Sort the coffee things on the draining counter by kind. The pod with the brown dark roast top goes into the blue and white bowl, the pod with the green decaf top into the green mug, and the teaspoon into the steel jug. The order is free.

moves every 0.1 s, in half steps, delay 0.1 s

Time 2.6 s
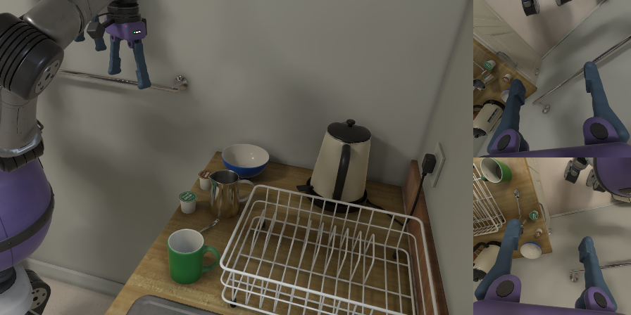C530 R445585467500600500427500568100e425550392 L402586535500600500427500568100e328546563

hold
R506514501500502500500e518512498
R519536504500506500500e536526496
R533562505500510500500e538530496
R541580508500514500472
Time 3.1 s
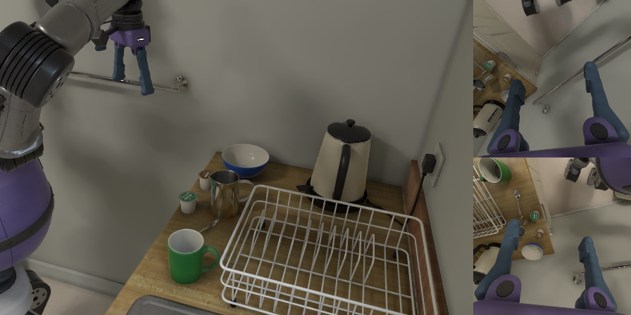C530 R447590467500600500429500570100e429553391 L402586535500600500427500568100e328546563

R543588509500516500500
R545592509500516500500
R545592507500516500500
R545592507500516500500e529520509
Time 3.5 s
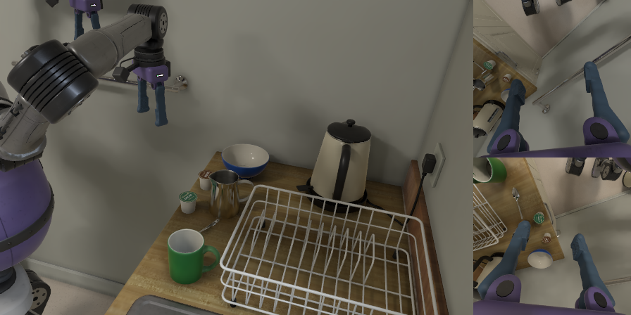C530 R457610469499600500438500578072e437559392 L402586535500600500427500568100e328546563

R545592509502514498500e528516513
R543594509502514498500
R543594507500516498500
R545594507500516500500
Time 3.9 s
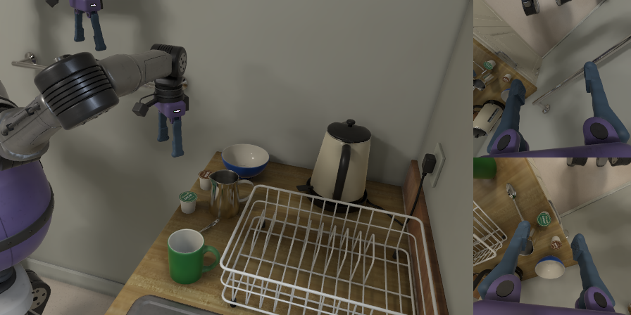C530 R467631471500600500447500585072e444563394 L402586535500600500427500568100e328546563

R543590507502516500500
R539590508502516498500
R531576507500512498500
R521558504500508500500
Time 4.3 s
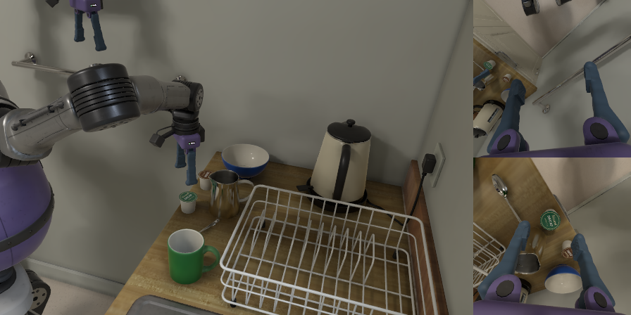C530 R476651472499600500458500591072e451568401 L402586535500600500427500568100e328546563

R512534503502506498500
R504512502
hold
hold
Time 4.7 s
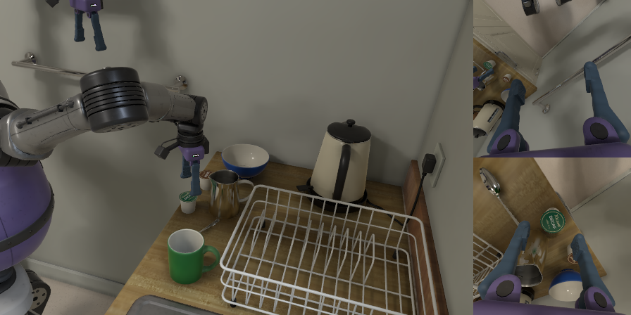C530 R478658473500600500461500592072e454570404 L402586535500600500427500568100e328546563

R500502500500500500491
R498520498
R496538496
R496542498e509506513
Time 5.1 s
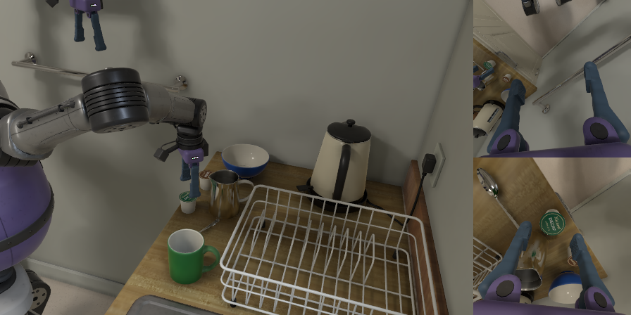C530 R478661473500600500461500592063e455570404 L402586535500600500427500568100e328546563

R498538500e508504515
R500526500
R500516500
hold
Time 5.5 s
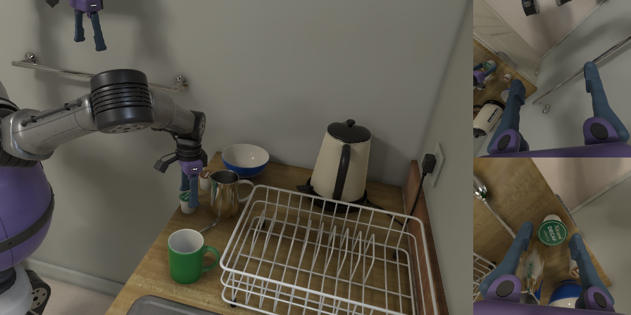C530 R477668473500600500461500592063e457572407 L402586535500600500427500568100e328546563

hold
hold
R500500500500500500480
hold
hold
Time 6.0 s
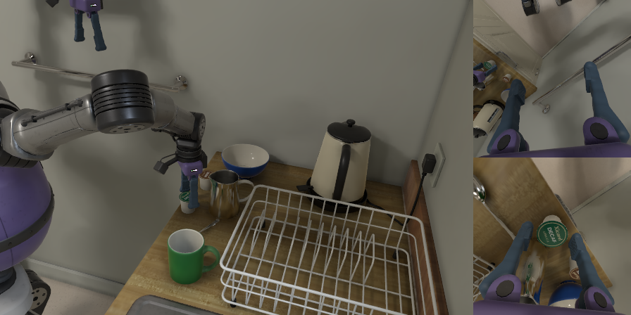C530 R477668473500600500461500592063e457572407 L402586535500600500427500568100e328546563

hold
hold
hold
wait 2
R500478496500502500500
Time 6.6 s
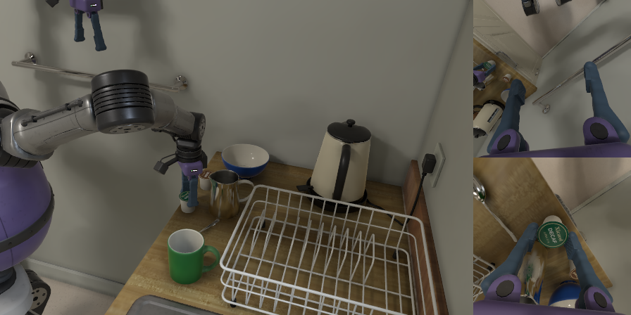C530 R477668473500600500461500592046e457572407 L402586535500600500427500568100e328546563

R500454486500504500500
R502436466500506500500
R504426443498508500500
R506430423498510502500e450500423
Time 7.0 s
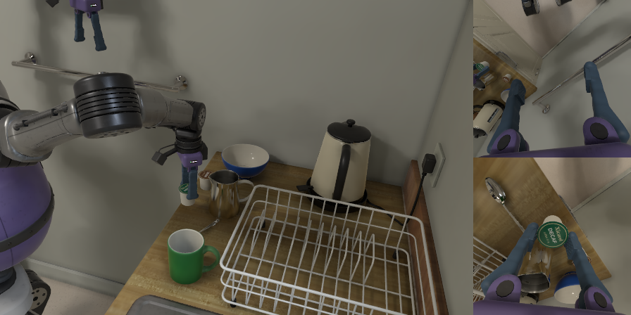C530 R478657467501600501465500594046e453571400 L402586535500600500427500568100e328546563

R507442411498510502500e442498424
R508452403498510500500e432490433
R507460399498510500500e428482445
R507468395498510500500e425478456
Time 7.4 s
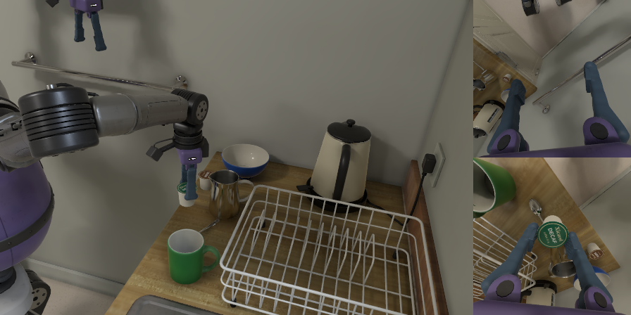C530 R479646450500600501471499596046e440571383 L402586535500600500427500568100e328546563

R509474392496508500500e428480463
R509482392496508500500e434484469
R509490398498510500500e443488476
R507502419498508500500
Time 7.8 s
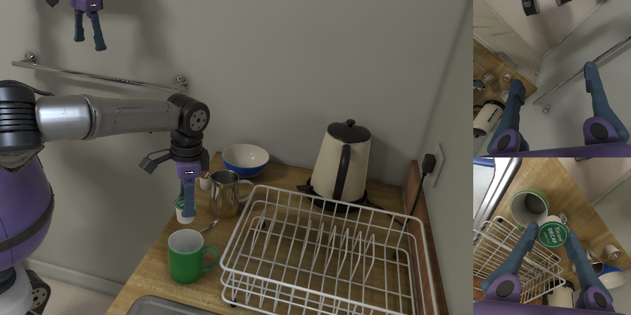C530 R481640425500600501478499598046e424567374 L402586535500600500427500568100e328546563

R506510445498506500500
R503508472
hold
hold
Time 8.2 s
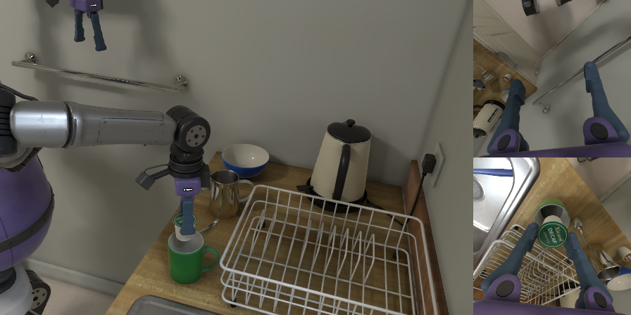C530 R482641415500600501481499598046e418567371 L402586535500600500427500568100e328546563

R500500500
R500504500
R502520500
R502536500
R500542500
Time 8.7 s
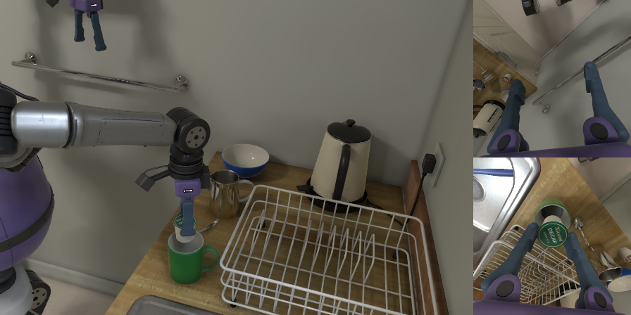C530 R482643415500600500481500598046e418567371 L402586535500600500427500568100e328546563

R500538500
R500528502
R500516500500500500512
R500508500
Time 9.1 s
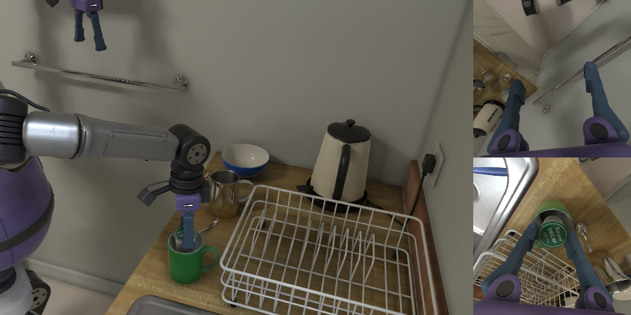C530 R482651415500600500481500598046e421569371 L402586535500600500427500568100e328546563

R500502500
hold
hold
hold
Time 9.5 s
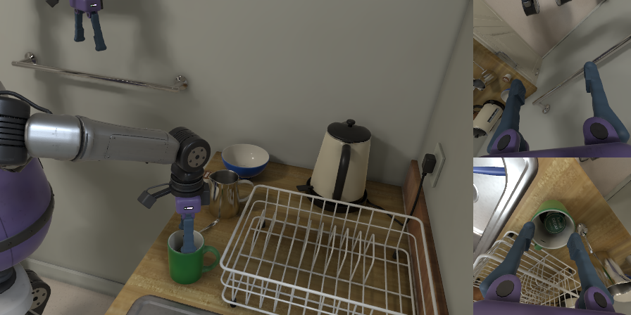C530 R482652415500600500481500598058e421569371 L402586535500600500427500568100e328546563

hold
R501482506498492500500
R504468516498482498500
R508470537498474498500
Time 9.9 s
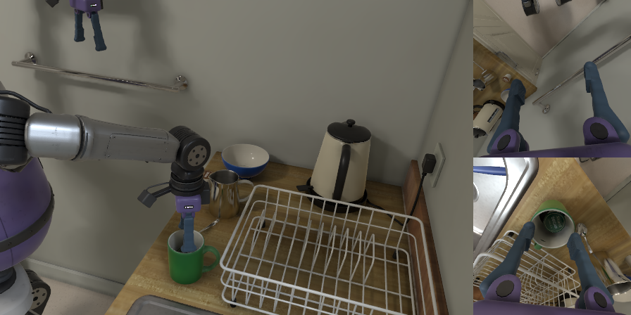C530 R482651415500600500479500598058e421569371 L402586535500600500427500568100e328546563

R510480559498470500476
R514496571498468500500
R516510573498466498500
R516522573498464498500e563534525
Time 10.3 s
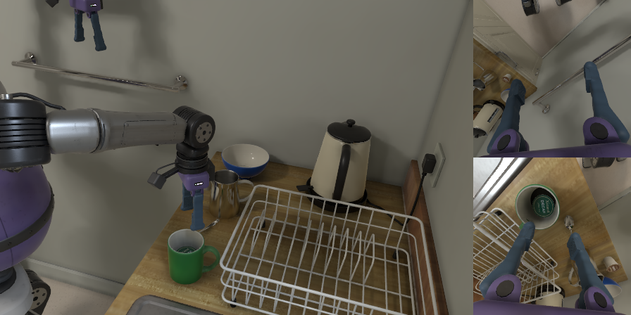C530 R484646427501600498458502591057e429572373 L402586535500600500427500568100e328546563

R516528571498466498500
R513536567498466498500
R515542563500466498500
R514548553500466498500
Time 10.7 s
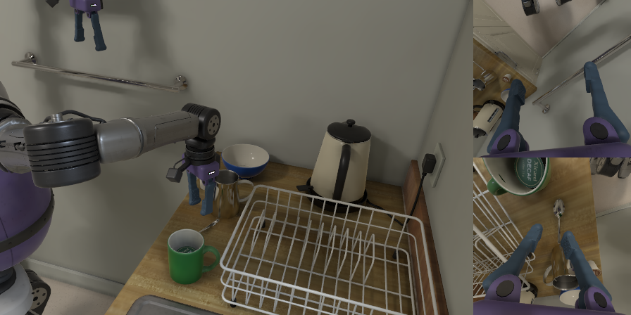C530 R488652443502600496435505576034e443582379 L402586535500600500427500568100e328546563

R511550543500468496500
R509546527500476496500
R505534513500484498500
R503518506
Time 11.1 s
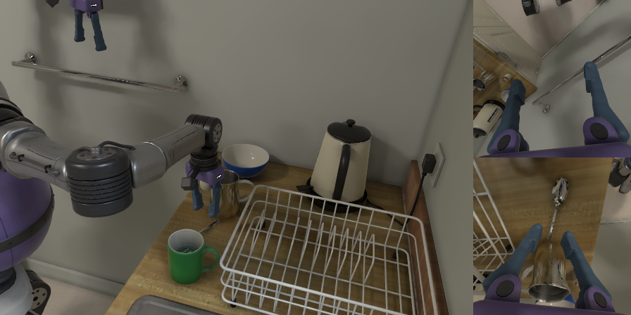C530 R490663452505600496420507559034e452596383 L402586535500600500427500568100e328546563

hold
hold
R500500500500498500500
R500500500
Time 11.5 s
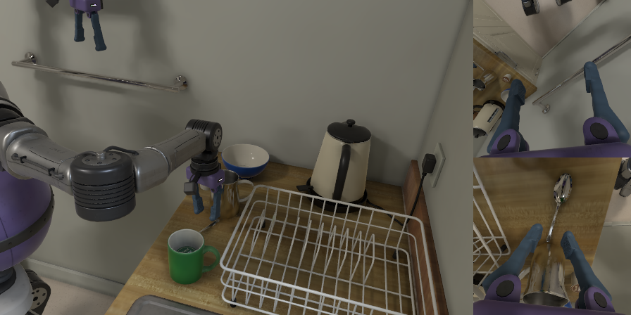C530 R490665452506600496418507557034e453598383 L402586535500600500427500568100e328546563

hold
R500502500500500500485
R500520500
R502538498500502500500
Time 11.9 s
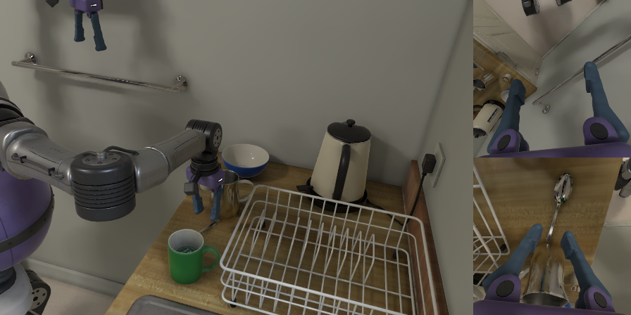C530 R490666452506600496417507556034e453598383 L402586535500600500427500568100e328546563

R502542498
R502538498e504506504
R500530498e502490504
R500522500e503484506
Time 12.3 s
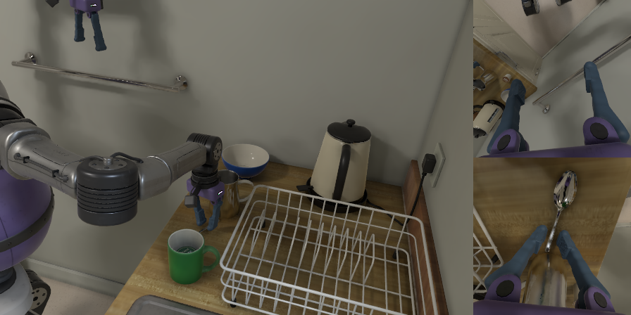C530 R491675452505600496418507557019e454600384 L402586535500600500427500568100e328546563

R500512500e503492506
R502506500500500500481e500496500
R502504500e500500500
R502506500
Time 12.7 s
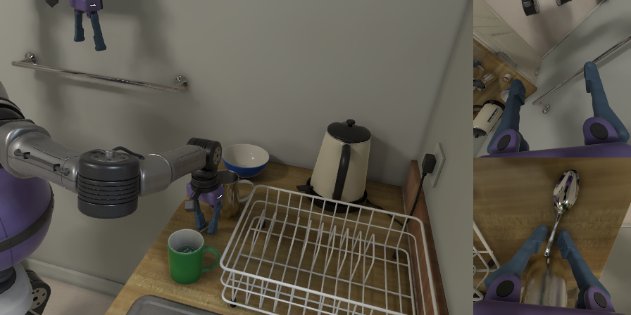C530 R491677452506600496418507557019e454598385 L401586535500600500427500568100e328546563

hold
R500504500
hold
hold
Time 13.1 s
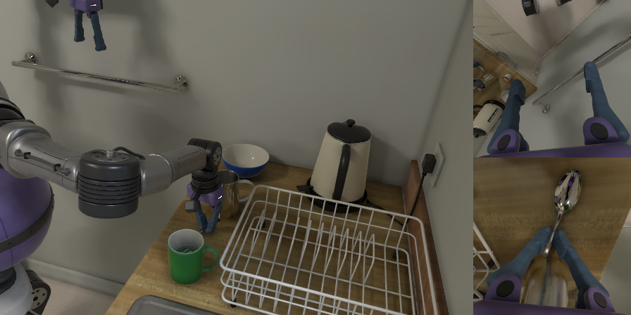C530 R491677452506600496418507557005e454598385 L402586535500600500427500568100e328546563

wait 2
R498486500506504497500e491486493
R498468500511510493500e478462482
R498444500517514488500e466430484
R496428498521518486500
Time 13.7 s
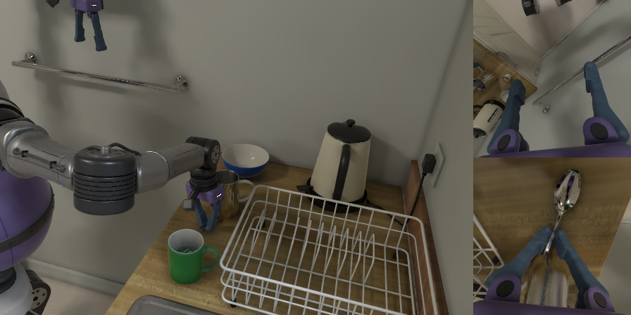C530 R491674452509600500420507560005e452594384 L402586535500600500427500568100e328546563

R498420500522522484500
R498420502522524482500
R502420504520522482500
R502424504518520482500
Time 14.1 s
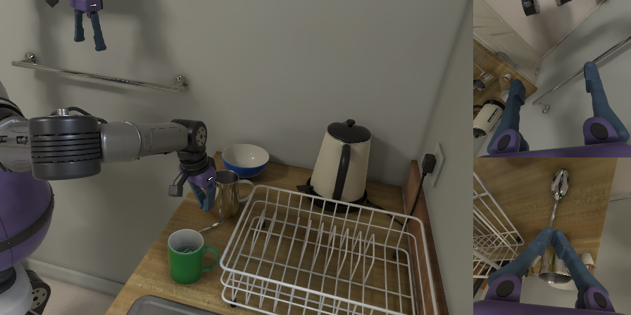C530 R490657452523596514432506573000e440577379 L402586535500600500427500568100e328546563

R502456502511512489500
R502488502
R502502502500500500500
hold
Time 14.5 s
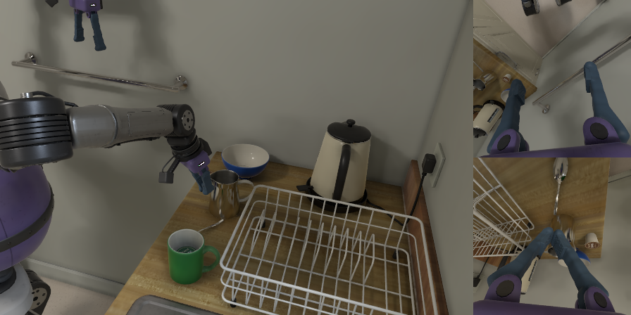C530 R491647453533593519439505579000e433572376 L401586535500600500427500568100e328546563

hold
R500520502494494505500
R503542506489490511500
R505562508484484518500
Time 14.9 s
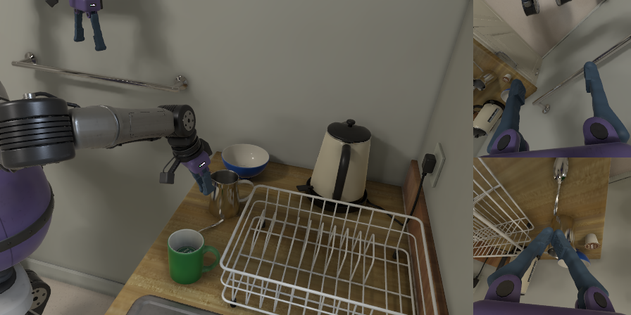C530 R491649453531593518438505578000e435573377 L401586535500600500427500568100e328546563

R503568506480482518534
R500558502481486514500
R502542500487490509500
R500522498493494507500
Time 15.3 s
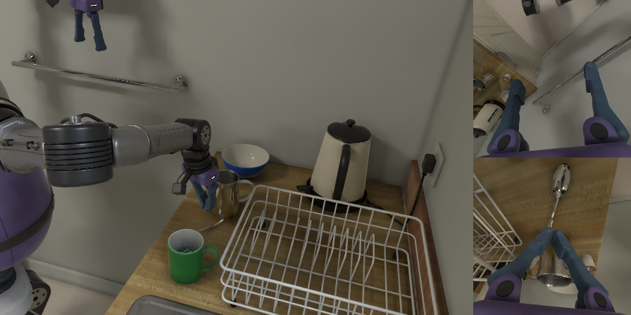C530 R491662454517598508429507570000e446583382 L402586535500600500427500568100e328546563

R500508498498498502500
R500500500
hold
hold
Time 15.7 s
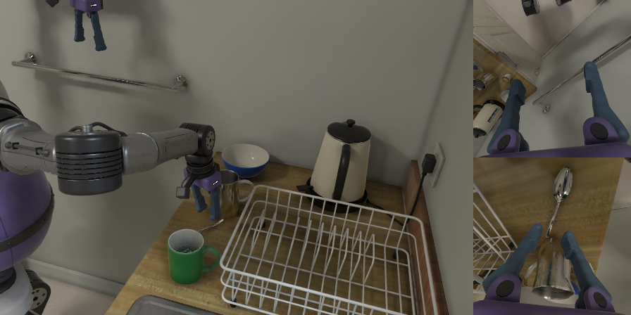C530 R491665454514599506427507568034e449586383 L402586535500600500427500568100e328546563

hold
R500520500500498500485
R502538498
R504544496500498500500
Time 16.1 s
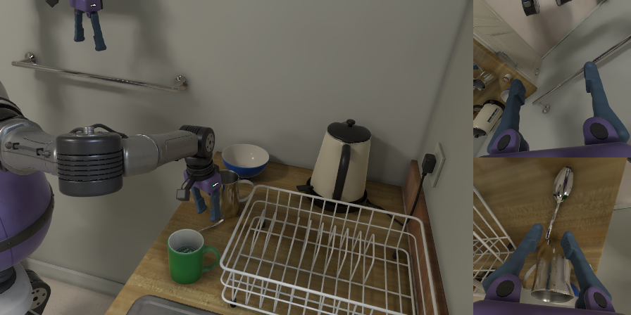C530 R491668454514599506426507567034e449587383 L402586535500600500427500568100e328546563

R504540496
R500530498500498500500
R500520500
R502512500
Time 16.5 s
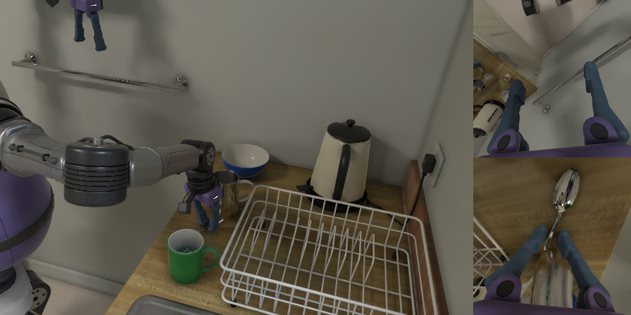C530 R492675453514599506425507566019e451592383 L402586535500600500427500568100e328546563

R502506500500500500481
R500504500
R498504500
hold
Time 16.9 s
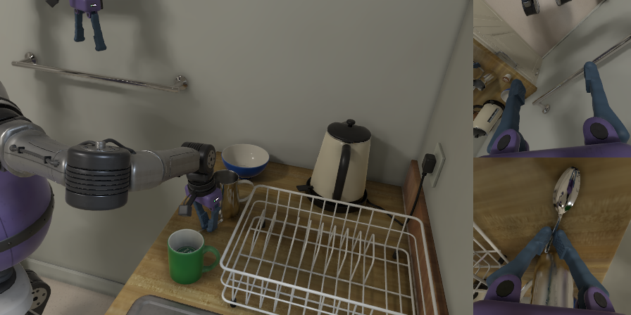C530 R492677453514599506425507566005e451593383 L402586535500600500427500568100e328546563

hold
hold
R500490498504506496500
R498472498509512491500
R498450498517516486500
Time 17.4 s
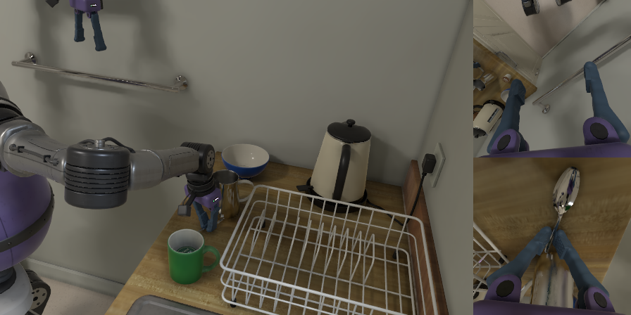C530 R492676453516599507426507567005e450591383 L402586535500600500427500568100e328546563

R498436498520520482500
R500430500520524480500
R502432502518524480500
R504432504518524478500
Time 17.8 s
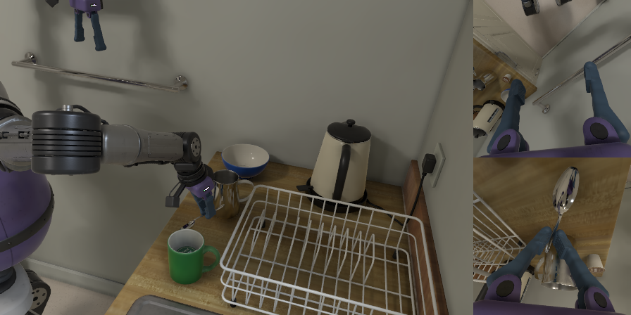C530 R492663453531594517438506579005e441576380 L402586535500600500427500568100e328546563

R507430505516524476500
R509430505516524476500
R511430509516524476500
R513432511513524474500
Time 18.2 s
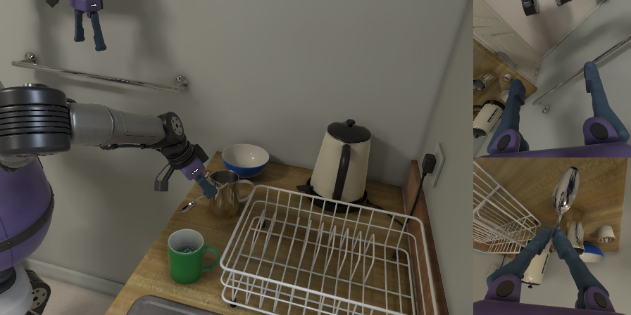C530 R493648454550584521455505589005e431568378 L402586535500600500427500568100e328546563

R517432512511524473500
R522432518511524473500
R522436522509524473500
R527442523507526473500
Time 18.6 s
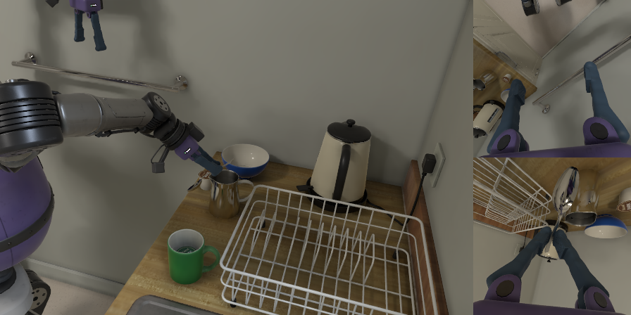C530 R496634456567572518471503596005e430567377 L402586535500600500427500568100e328546563

R531446529507526471500e546498539
R538452534505524471500e550490555
R540460538503524472500e552482571
R542476540501524470500e552472591
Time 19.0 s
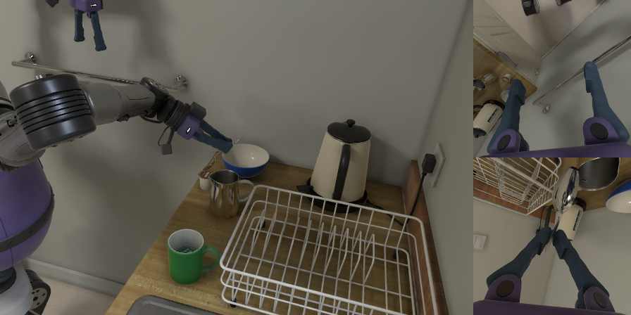C530 R504620463584553505493502600005e440567386 L402586535500600500427500568100e328546563

R541494542501524470500
R530522535501522472500
R516542522499522474500
R505542506498518480500
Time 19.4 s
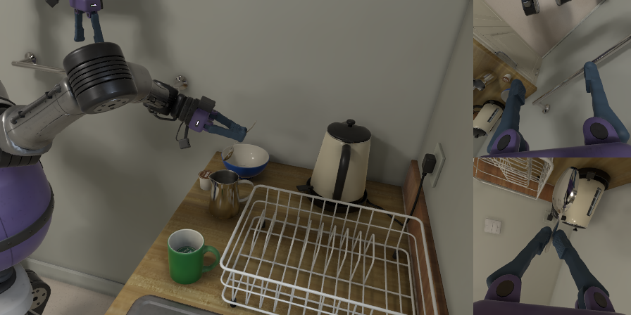C530 R512619471594533488513501599005e451561409 L402586535500600500427500568100e328546563

R496534496499512486500
R493518495499506492500
hold
hold
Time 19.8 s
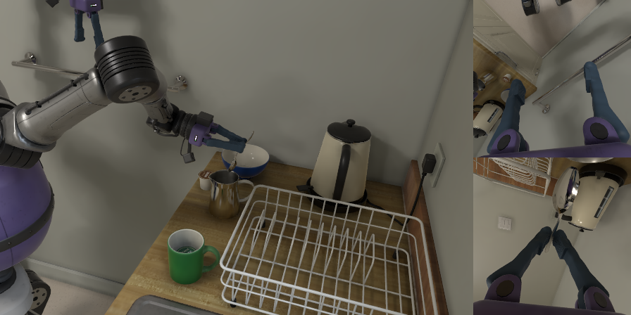C530 R512626472595522478522500597005e456563422 L402586535500600500427500568100e328546563

hold
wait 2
R502500498
hold
hold
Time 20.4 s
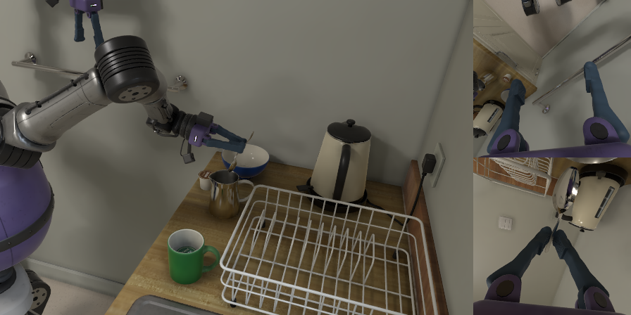C530 R512626472595522478523500597005e456563422 L402586535500600500427500568100e328546563

hold
R494518501
R488538501
R486552503
R485558506
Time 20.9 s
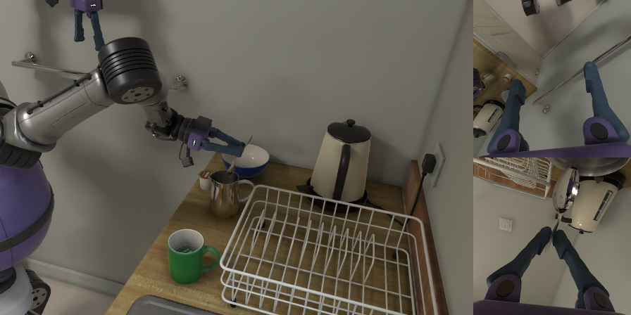C530 R511630472595522478523500597005e457565424 L402586535500600500427500568100e328546563

R484556504
R486550503
R488540503
R490530503e512522515
